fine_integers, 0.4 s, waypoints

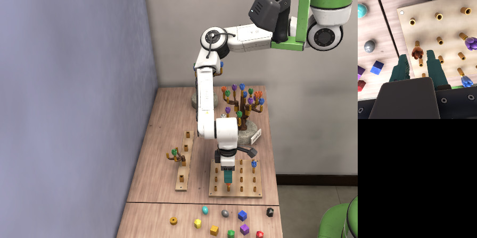R 575 321 94, 1 0 -100, 29 -96 0, 32. Base. Camera 246 1300 1149, 37 -71 -60, -92 -39 -10
57528,32059,9409,31053,4552,80,3195,0,0,0

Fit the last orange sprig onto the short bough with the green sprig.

57524,32004,6426,31093,4571,-91,3195,7,-9,3
